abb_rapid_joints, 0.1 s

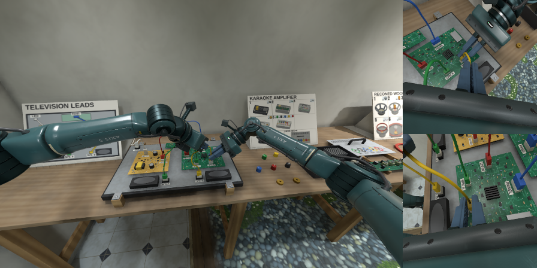R joints 68 38 -64 73 -66 71 -65, 560 -112 86, 1 77 -64, 100 -1 1, 9. L joints 94 24 -87 102 -108 53 34, 512 -70 180, 43 -56 -70, -79 -62 1, 2. Torso joints 310. Base. Camera 119 -11 462, 86 -11 -51, -13 -99 0
T_ROB_R: MoveAbsJ [67.7,38.0,-64.0,72.9,-65.7,70.8,-65.3], vmax, fine, tool0;
T_ROB_R: g_MoveTo 8.9;
T_ROB_L: MoveAbsJ [94.3,23.7,-87.4,101.8,-108.1,53.5,33.7], vmax, fine, tool0;
T_ROB_L: g_MoveTo 2.4;
Set_torso [309.7];
Set_base [0.0,0.0,0.0];

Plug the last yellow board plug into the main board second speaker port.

T_ROB_R: MoveAbsJ [67.2,37.8,-64.2,72.9,-65.9,70.4,-65.5], vmax, fine, tool0;
T_ROB_R: g_MoveTo 0.0;
T_ROB_L: MoveAbsJ [94.4,23.8,-88.3,101.9,-108.4,52.7,34.1], vmax, fine, tool0;
T_ROB_L: g_MoveTo 0.2;
Set_base [0.2,0.1,0.0];
